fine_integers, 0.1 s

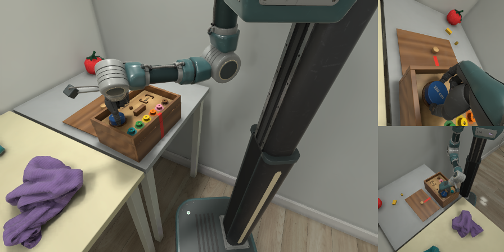R 385 -172 107, -1 0 -100, 32 -95 0, 30, tips 15 16 124, 15 75 125, 6 45 62, -11 42 56, -22 42 51. Base. Camera 190 375 550, -8 -74 -67, -100 8 3
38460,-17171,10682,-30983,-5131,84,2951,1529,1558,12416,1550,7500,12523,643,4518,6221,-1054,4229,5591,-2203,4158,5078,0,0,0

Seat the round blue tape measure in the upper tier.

38385,-17209,10651,-30982,-5128,77,1445,1529,2358,12316,1550,6800,12423,647,4444,6298,-1076,4254,5561,-2162,4155,5075,2,2,0
